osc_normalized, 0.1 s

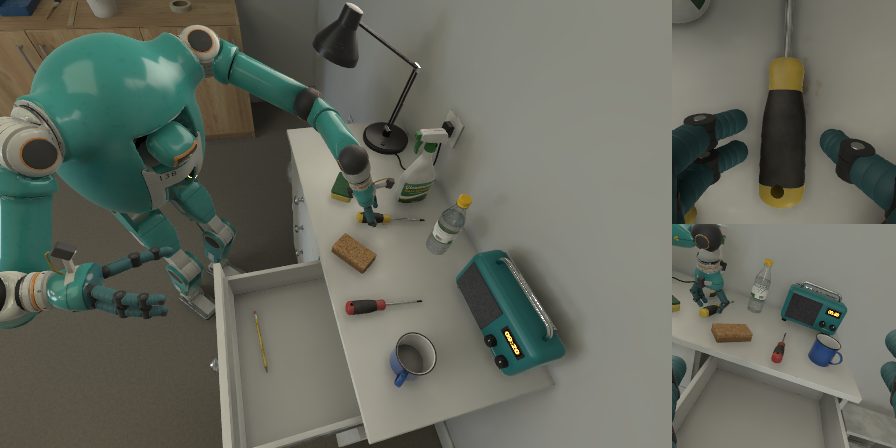R 459 -292 1100, 68 71 -14, 70 -60 39, 126, tips 0 -75 146, 12 74 147, -12 74 147. L 657 214 875, 29 23 -93, 54 -84 -4, 47, tips 0 33 145, 12 -32 146, -12 -32 146. Camera 805 -384 1625, -23 54 -81, 86 50 9

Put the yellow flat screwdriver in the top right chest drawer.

[0.000, 0.000, 0.000, 0.000, 0.000, 0.000, -1.00, 0.000, 0.000, 0.000, 0.000, 0.000, 0.000, 0.000, 0.000, 0.000, 0.003, -0.003, -0.002, 0.000, 0.000, 0.000, 0.24, 0.000, 0.000, 0.000, 0.000, 0.000, 0.000, 0.000, 0.000, 0.000]
